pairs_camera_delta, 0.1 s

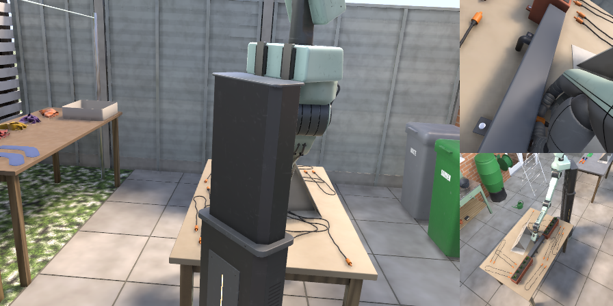R 124 240 1882, -19 98 0, 20 4 98, 0, tips 19 44 127, 24 69 130, 8 54 76, -13 51 67. Base. Camera 803, 5 -95 -30

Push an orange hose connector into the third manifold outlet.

position x=-10 y=+1 z=+0 rotation rx=+0.0 ry=-0.4 rz=-0.2 thumb thumb_x=+7 thumb_y=+21 thumb_z=-12 index index_x=+4 index_y=-21 index_z=-13 middle middle_x=+0 middle_y=-1 middle_z=+1 ring ring_x=+0 ring_y=+0 ring_z=+0 | base forward=+0 left=+0 turn_left=+0.0
